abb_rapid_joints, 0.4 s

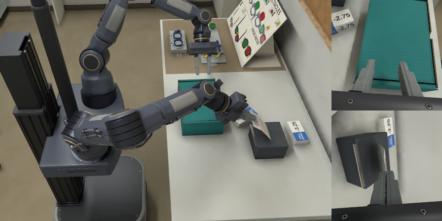R joints 29 37 55 98 76 -43 -18, 648 -182 162, 82 0 -57, 57 0 82, 0. L joints -7 31 -13 85 34 69 73, 517 112 129, 1 -71 -71, -100 -2 0, 36. Torso joints 447. Base. Camera 324 -942 1025, 2 68 -73, 100 -4 -1
T_ROB_R: MoveAbsJ [28.8,37.0,54.6,97.9,76.2,-42.8,-17.6], vmax, fine, tool0;
T_ROB_R: g_MoveTo 0.0;
T_ROB_L: MoveAbsJ [-6.6,31.1,-12.7,85.2,33.9,69.4,72.8], vmax, fine, tool0;
T_ROB_L: g_MoveTo 36.0;
Set_torso [447.0];
Set_base [0.0,0.0,0.0];

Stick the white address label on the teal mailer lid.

T_ROB_R: MoveAbsJ [21.5,32.9,56.0,105.8,77.5,-50.4,-8.5], vmax, fine, tool0;
Set_base [0.0,0.2,0.0];
